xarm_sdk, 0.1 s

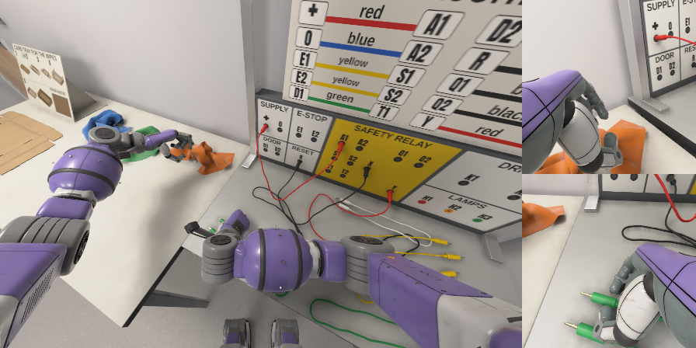R 352 112 820, 23 45 -86, 77 -62 -12, 12, tips 19 28 106, 18 66 108, 7 43 74, -10 40 66. L 579 258 915, 3 -55 -84, -76 53 -38, 11, tips 17 -29 107, 17 -66 108, 7 -44 74, -10 -40 66. Base. Head 0 52. Camera 137 0 1361, 62 0 -79, 0 -100 0
right.set_servo_cartesian([352.3, 112.0, 819.6, -172.1, -29.4, 47.3])
right.set_gripper_position(104)
right.move_thumb(19.0, 27.9, 106.4)
right.move_index(17.5, 66.1, 107.9)
right.move_middle(6.5, 43.3, 74.3)
right.move_ring(-10.1, 40.0, 65.8)
left.set_servo_cartesian([579.4, 257.7, 914.8, -155.7, -23.5, -135.4])
left.set_gripper_position(100)
left.move_thumb(16.9, -28.7, 106.5)
left.move_index(17.4, -66.1, 108.3)
left.move_middle(6.6, -43.9, 74.0)
left.move_ring(-9.9, -40.1, 65.9)
base.move(0.0, 0.0, 0.0)
head.move(0.0, 52.0)

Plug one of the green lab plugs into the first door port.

right.set_servo_cartesian([352.2, 111.9, 815.8, -172.8, -29.2, 47.5])
right.set_gripper_position(60)
right.move_thumb(16.9, 31.9, 106.4)
right.move_index(17.6, 62.1, 107.9)
right.move_middle(6.5, 43.3, 74.4)
right.move_ring(-10.1, 40.0, 65.9)
left.set_servo_cartesian([579.8, 257.9, 914.9, -155.7, -23.5, -135.4])
left.move_thumb(16.5, -28.4, 106.5)
left.move_middle(6.6, -43.8, 73.6)
left.move_ring(-9.9, -40.1, 65.7)
